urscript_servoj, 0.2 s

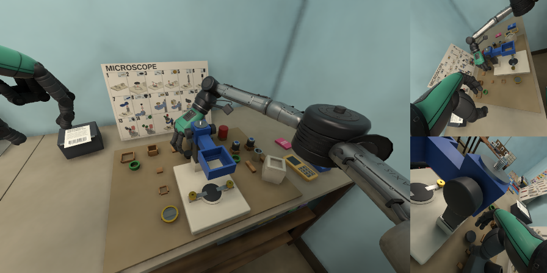R joints 99 22 -90 51 125 -83 -86, 606 -85 66, 1 0 -100, -35 94 -1, 44, tips 15 17 124, 24 76 125, 6 76 125, -10 40 67, -22 39 59. L joints 138 70 -93 120 113 -73 6, 430 163 297, 0 1 -100, -66 75 0, 39, tips 15 -20 124, 24 -73 126, 6 -74 126, -10 -40 66, -22 -39 59. Torso joints 182. Base. Head -14 26. Camera 183 -23 440, 76 -22 -61, -24 -97 5
servoj([1.7215, 0.3926, -1.5668, 0.8851, 2.1788, -1.4463, -1.4983]) # right
rq_move(137) # right
set_thumb([0.015, 0.017, 0.124]) # right
set_index([0.024, 0.076, 0.125]) # right
set_middle([0.006, 0.076, 0.125]) # right
set_ring([-0.010, 0.040, 0.067]) # right
set_little([-0.022, 0.039, 0.059]) # right
servoj([2.4079, 1.2160, -1.6200, 2.1003, 1.9724, -1.2786, 0.1102]) # left
rq_move(152) # left
set_thumb([0.015, -0.020, 0.124]) # left
set_index([0.024, -0.073, 0.126]) # left
set_middle([0.006, -0.074, 0.126]) # left
set_ring([-0.010, -0.040, 0.066]) # left
set_little([-0.022, -0.039, 0.059]) # left
set_torso([0.182])
set_base([0.000, 0.000, 0.0000])
set_head([-0.2498, 0.4521])

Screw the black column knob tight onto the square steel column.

servoj([1.7017, 0.3935, -1.5657, 0.8848, 2.1703, -1.4333, -1.5085]) # right
rq_move(140) # right
set_thumb([0.015, 0.019, 0.124]) # right
set_middle([0.006, 0.075, 0.125]) # right
set_ring([-0.010, 0.040, 0.066]) # right
set_little([-0.021, 0.039, 0.059]) # right
servoj([2.4077, 1.2150, -1.6202, 2.0996, 1.9722, -1.2785, 0.1102]) # left
set_thumb([0.016, -0.020, 0.124]) # left
set_little([-0.021, -0.039, 0.059]) # left
set_base([0.000, 0.000, -0.0004])
set_head([-0.2486, 0.4526])
